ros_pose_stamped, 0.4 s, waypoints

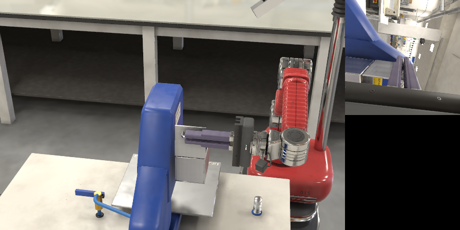R 683 -284 369, 0 -100 0, 0 0 100, 7. Camera 1869 -112 1135, -85 -16 -50, -18 98 0
pose: {position: {x: 0.6826, y: -0.2839, z: 0.3692}, orientation: {x: 0.707, y: -0.002, z: 0.001, w: 0.708}}
gripper: {position: 0.0067}

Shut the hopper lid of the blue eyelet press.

pose: {position: {x: 0.6521, y: -0.2840, z: 0.3716}, orientation: {x: 0.697, y: -0.130, z: 0.128, w: 0.694}}
gripper: {position: 0.0000}
